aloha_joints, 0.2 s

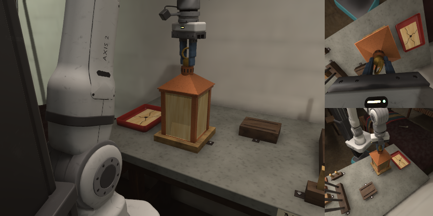R joints 20 11 93 0 75 26, 514 -169 1000, 0 -1 -100, 72 70 0, 29. Torso joints 323. Camera -267 -188 1137, 92 12 -36, 13 -99 -1
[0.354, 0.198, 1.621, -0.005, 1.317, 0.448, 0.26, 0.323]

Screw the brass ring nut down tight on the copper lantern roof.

[0.355, 0.200, 1.624, -0.003, 1.313, 0.979, 0.00, 0.323]
